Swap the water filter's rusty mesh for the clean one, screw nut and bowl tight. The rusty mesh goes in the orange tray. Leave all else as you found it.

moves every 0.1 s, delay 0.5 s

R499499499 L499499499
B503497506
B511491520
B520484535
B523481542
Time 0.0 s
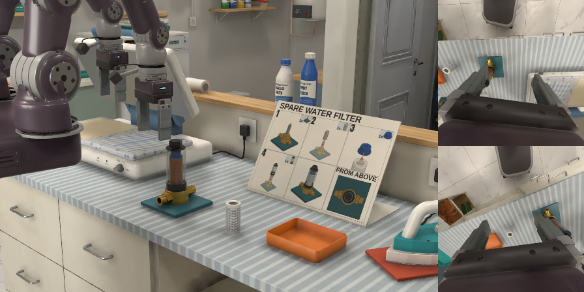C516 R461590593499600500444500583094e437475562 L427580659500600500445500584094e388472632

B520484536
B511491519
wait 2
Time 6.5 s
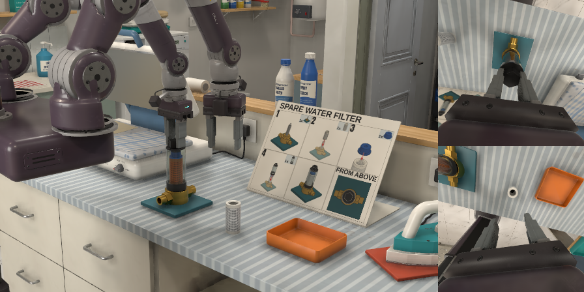C516 R503602606500600500596500471056e471489576 L470614657500600500422500563032e431502639

L498499499500451500500
L498499499500451500500
L498499499500451500500
L498499499500451500500
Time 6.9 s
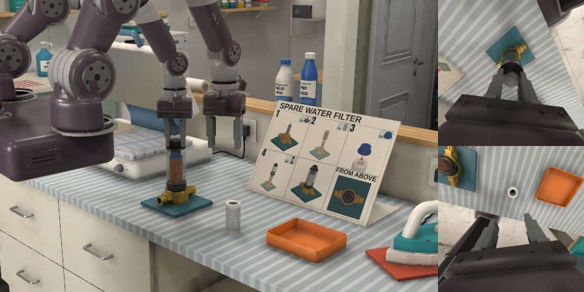C516 R503602605500600500596500471056e471489576 L470614657501600500400501494032e431502639

L498499499500450500500
L498499499500451500500
L498499499500454500500
L498499500500471500500
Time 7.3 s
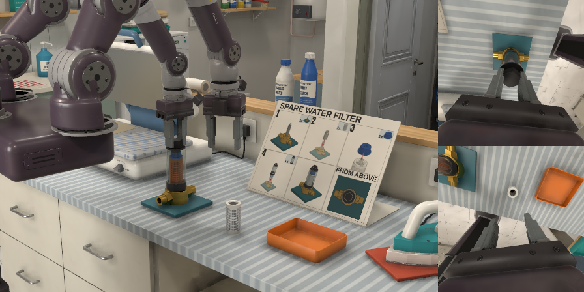C516 R503602605500600500596500471056e471489576 L470614657501600500430501428032e430502639

hold
hold
L498499500500500500500
L498499500500500500513
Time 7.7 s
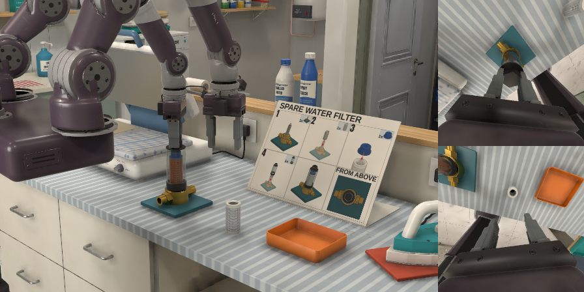C516 R503602605500600500596500471056e471489576 L470614657501600500497500400032e430502639

hold
hold
hold
L499499499500504500500
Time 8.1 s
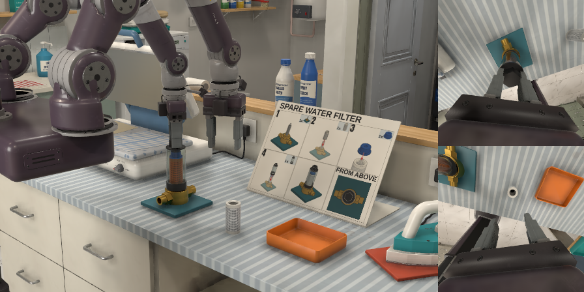C516 R503602605500600500596500471056e471489576 L470614657501600500522500402032e430502639

L499499499500523500500
Re501502501 L499499499500544500500e504499501
L499499500500554500500
L499500500500556500500
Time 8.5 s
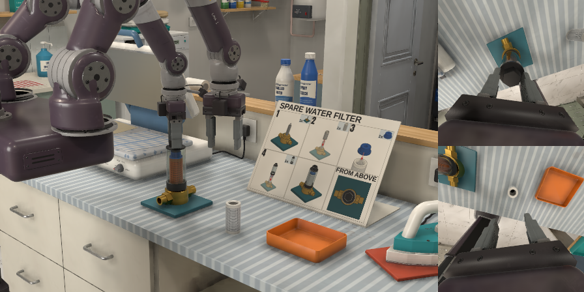C516 R503602605500600500596500471056e471489576 L470614657501600500522500403045e430502639

L499500499500556500500
L499499499500556500500
L499499500500556500500
L499499500500555500500
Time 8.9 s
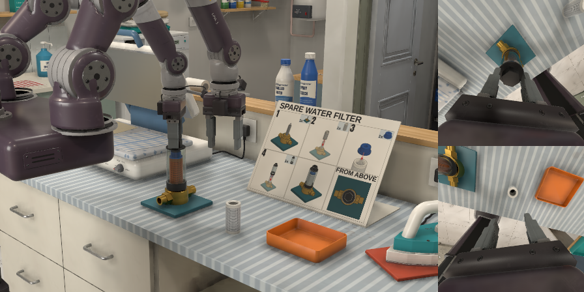C516 R503602606500600500596500471056e471489576 L470614657500600500478500402045e431502639

L499499500500555500500
L499499499500556500500
L499499499500556500500
L499499500500556500500
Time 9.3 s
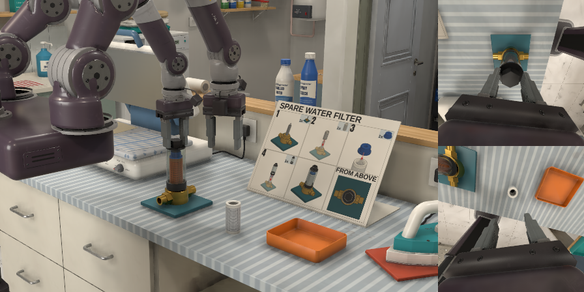C516 R503602605500600500596500471056e471489576 L470614657500600501413501451045e431502639

L499499500500556500500
L499499500500555500500
L499499499500555500500
L498499499500556500500
